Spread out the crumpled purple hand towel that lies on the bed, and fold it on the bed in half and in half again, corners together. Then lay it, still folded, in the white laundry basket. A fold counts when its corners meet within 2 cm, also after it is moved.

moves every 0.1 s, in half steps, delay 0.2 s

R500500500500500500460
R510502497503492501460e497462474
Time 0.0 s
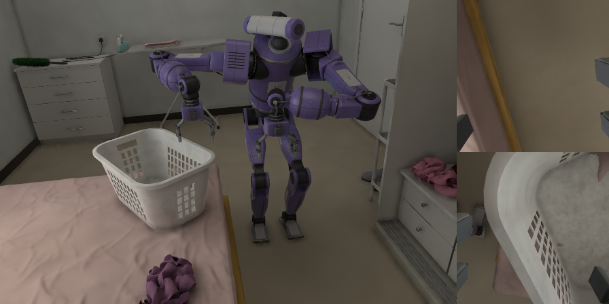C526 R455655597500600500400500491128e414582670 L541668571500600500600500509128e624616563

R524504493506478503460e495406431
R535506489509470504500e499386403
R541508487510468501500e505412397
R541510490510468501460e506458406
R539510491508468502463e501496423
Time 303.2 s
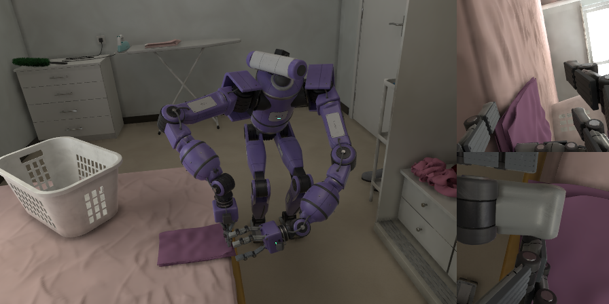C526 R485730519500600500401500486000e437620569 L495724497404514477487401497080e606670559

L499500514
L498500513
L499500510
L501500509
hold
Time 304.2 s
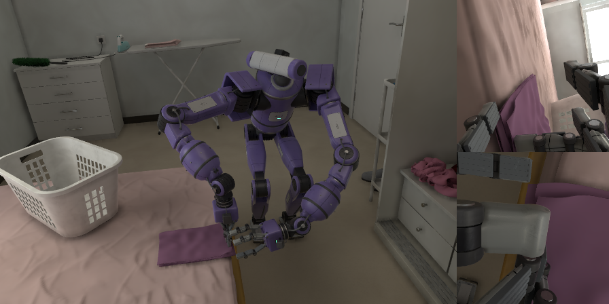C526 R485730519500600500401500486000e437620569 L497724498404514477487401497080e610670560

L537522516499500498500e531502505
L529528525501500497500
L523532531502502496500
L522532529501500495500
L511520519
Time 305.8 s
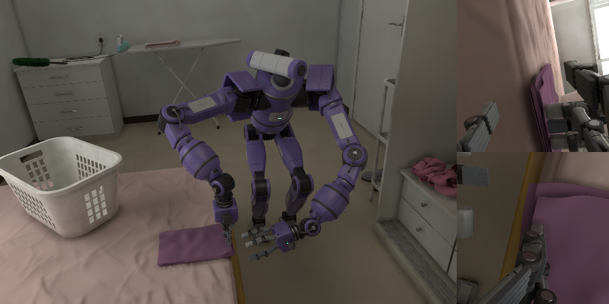C526 R485730519500600500401500486000e437620569 L507733506404517477483401496080e619673563

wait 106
R500472500
R498442501500500500540
R490428503502498499540e484462523
R477430509503496501540e480462530
R454430516505494504540e475464540
R435428524507492505540
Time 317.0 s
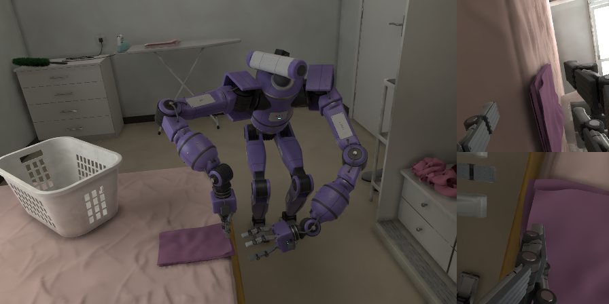C526 R482716520500600500401500485000e433612574 L507733506404517477483401496080e619673563

R426428527507490505540
R426428527507490505540
R425428526509490504500
R423428527509490504500
R423426527509490507500
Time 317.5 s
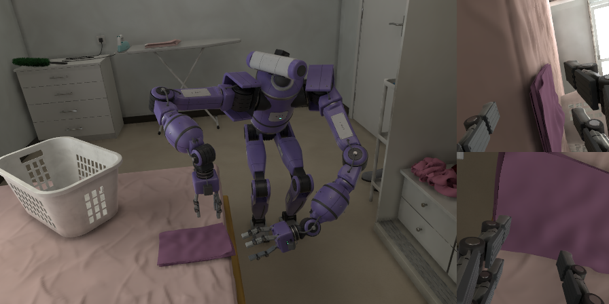C526 R463696527495600506403497476070e425604590 L507733506404517477483401496080e619673563

R423426527509490507500
R423428527507490505500
R423428527507490505500
R423426527509490507500
R425428526509490507500
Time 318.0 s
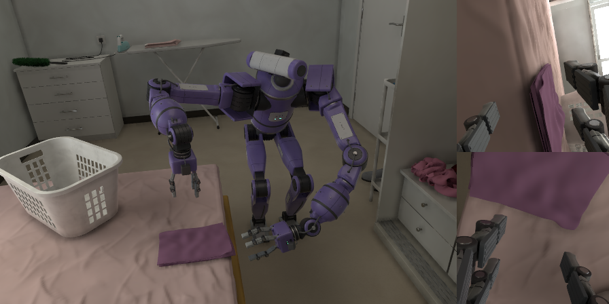C526 R442676535490599512406495466070e420599605 L507733506404517477483401496080e619673563

R424430528509490507500
R423434531509492507500e494500534
R424448540507490505500
R424466552509490507500
R422484564510490506500
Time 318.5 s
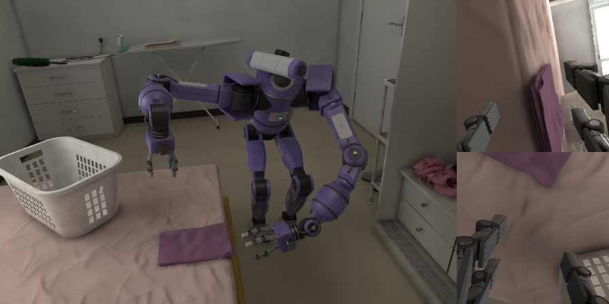C526 R422658543485597518410494457070e419598616 L507733506404517477483401496080e619673563

R422496573510490506500
R423502578510490506500e499500561
R424500577511490503500
R423502575511488503500
R423502578510488506500
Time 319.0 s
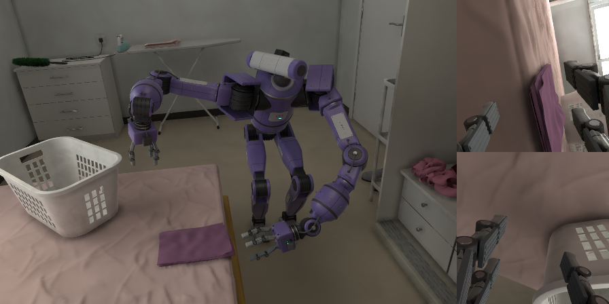C526 R400656563479595525415495447070e418597632 L507733506404517477483401496080e619673563

R424500577510490506500e507496552
R424500577511490503500e508498546
R422502576511490503500e509496543
R423502578510490506500e510494541
R424500577510488506500e511492538
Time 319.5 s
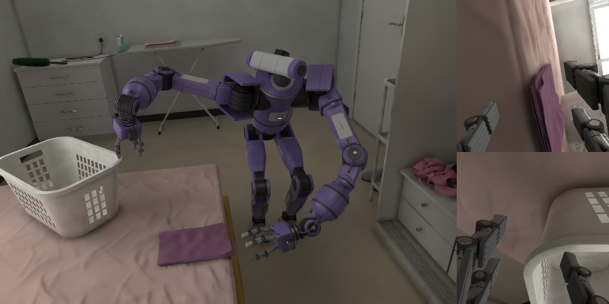C526 R379656584473591531421498438070e420595645 L507733506404517477483402496080e619673563

R429502572509490504500e511494531
R456500544506494503500
hold
R499498498
hold
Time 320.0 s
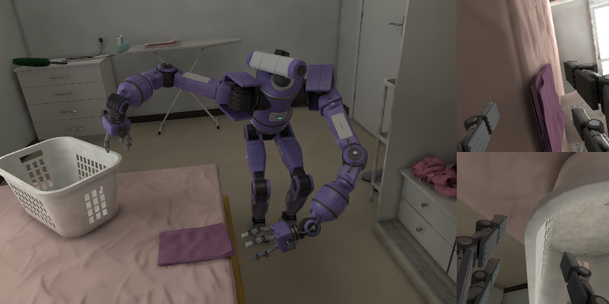C526 R365656598468588535426500433070e423594652 L507733506404517477483401496080e619673563

R500504500
R496522505
R488540512
R486550515
R486550515
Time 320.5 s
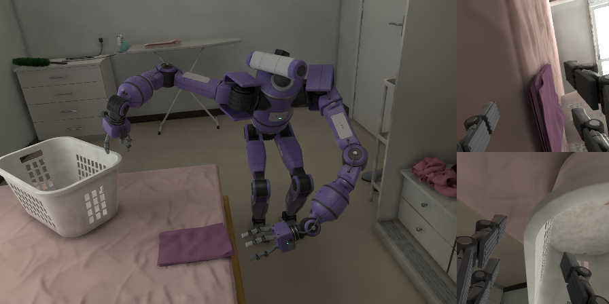C526 R364661600468588535426500433070e422594652 L507733506404517477483402496080e619673563

R486548515e497518506
R487544514e496518505
R492528510e499508503
Re501500502
hold
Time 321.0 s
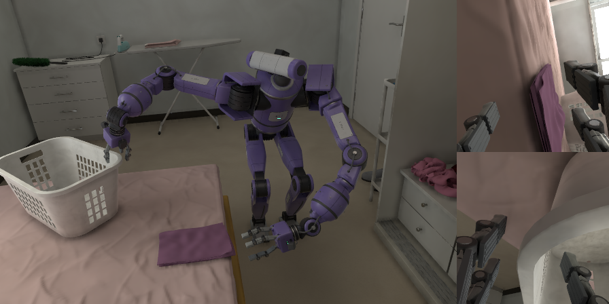C526 R360673603468588535426500433070e422598652 L507733506404517477483402496080e619673563

R500500500500500500460
R500500500500500500460
R502500499500500500460
hold
hold
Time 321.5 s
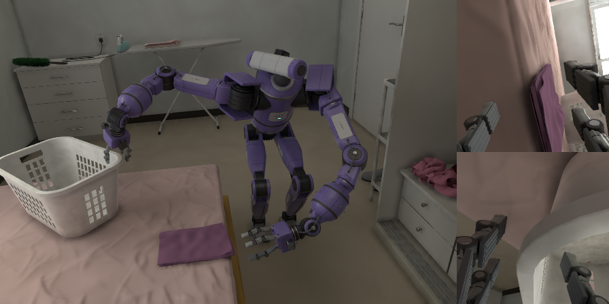C526 R360673603468588535426500433070e422597652 L507733506404517477483402496080e619673563

R498500501500500500460
R500500500500500500460
R500500500
hold
hold
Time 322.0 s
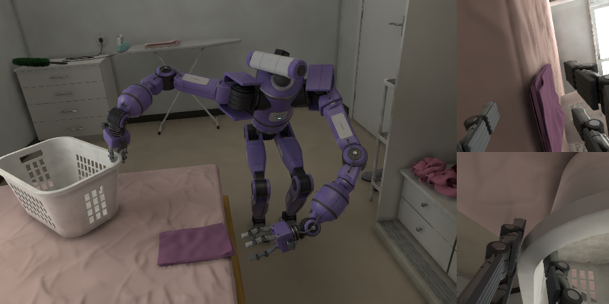C526 R360673603468588535426500433025e422597652 L507733506404517477483401496080e619673563

R504500500
R520500495
R541500490
R564500483501502495500
R578500480502504492500e500500500
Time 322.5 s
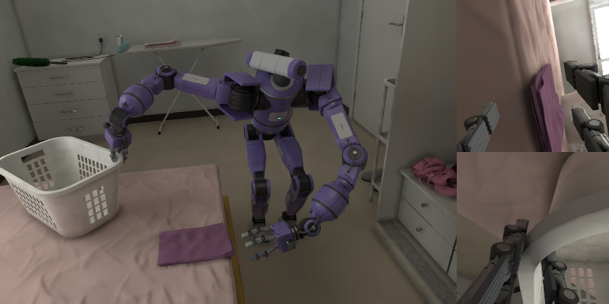C526 R364673603466588534425497434024e422597654 L507733506404517477483402496080e619673563

R585500478503506494500e498502497
R586500477503508494500e500486488
R589502478501508495500e501476478
R590502480503506494500e500484484
R590502484502506492500e497496488
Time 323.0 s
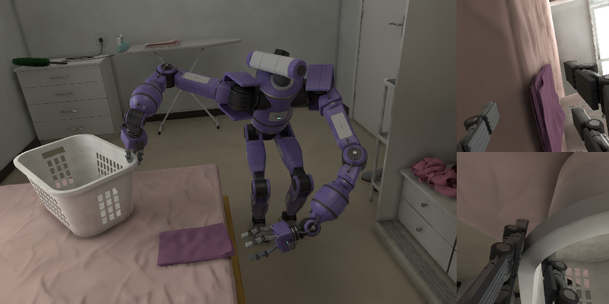C526 R385673597469588537420497440024e423593653 L507733506404517477483402496080e619673563

R588502488502506492500
R589502494503504494500e503480485
R591502498503504494500
R592502502502504492500
R590502503502504492500
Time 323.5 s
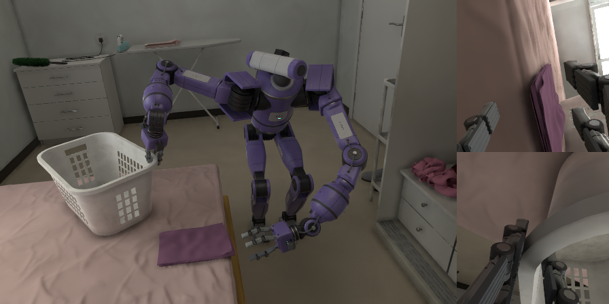C526 R409673594471588538416496445023e423590650 L507733506404517477483401496080e619673563

R590502503503504494500e493508481
R591502500503504494500e490510476
R586502501503504494500e491510468
R582502501503504494500e491508468
R570504501e491508468
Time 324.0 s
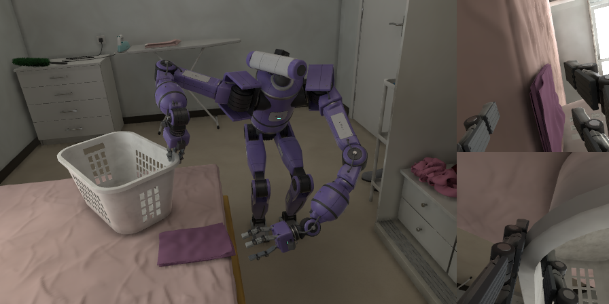C526 R432672595473588539414496449023e422590646 L507733506404517477483401496080e619673563

R554504501e494508474
R532504502
hold
hold
hold
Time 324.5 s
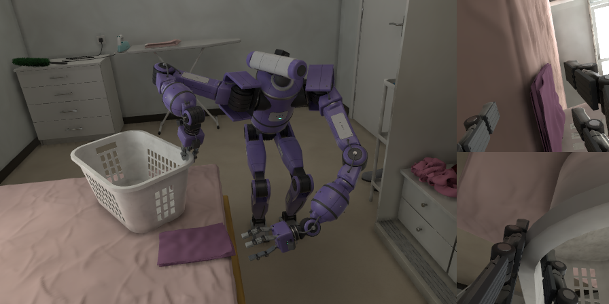C526 R444672596474588539414497450023e421592641 L507733506404517477483401496080e619673563

hold
Re505484493
R502504499e510468489
Re513462486
Re515460486
Re517460485
